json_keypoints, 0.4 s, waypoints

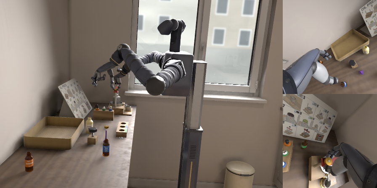R 442 -379 216, 0 -1 -100, 83 -56 1, 28, tips 15 24 124, 24 65 126, 6 69 126, -10 40 65, -21 39 59. L 468 290 375, 0 0 -100, -100 0 0, 73, tips 15 -3 125, 24 -91 126, 7 -91 125, -10 -40 66, -22 -39 60. Base. Camera 299 1838 682, -3 -98 -22, -100 2 6
{"right": {"points": [442.0, -378.4, 336.0, 422.6, -365.7, 215.9, 462.1, -392.7, 216.2], "thumb": [14.9, 24.1, 124.4], "index": [23.7, 64.6, 125.9], "middle": [6.2, 69.4, 125.6], "ring": [-9.9, 39.8, 65.1], "little": [-21.2, 38.9, 59.3]}, "left": {"points": [468.7, 290.8, 494.8, 421.8, 290.3, 375.0, 514.6, 290.5, 374.5], "thumb": [15.0, -2.8, 124.7], "index": [24.0, -90.6, 125.6], "middle": [6.6, -90.7, 125.3], "ring": [-9.8, -40.1, 66.0], "little": [-21.5, -38.8, 59.5]}, "base": [0.0, 0.0, 0.000]}

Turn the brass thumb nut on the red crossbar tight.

{"right": {"points": [442.0, -378.3, 335.8, 431.1, -372.7, 215.7, 453.9, -385.6, 215.9], "thumb": [17.4, 51.9, 115.7], "index": [21.7, 49.5, 120.8], "middle": [6.1, 55.8, 120.7], "ring": [-9.9, 39.9, 63.6], "little": [-20.7, 39.1, 56.7]}, "left": {"points": [469.2, 290.9, 494.5, 422.0, 290.5, 374.7, 515.4, 290.7, 374.3], "thumb": [15.1, -2.2, 124.7], "index": [24.0, -90.8, 125.6], "middle": [6.6, -90.8, 125.3], "ring": [-9.9, -40.1, 65.7], "little": [-21.3, -38.7, 59.5]}}
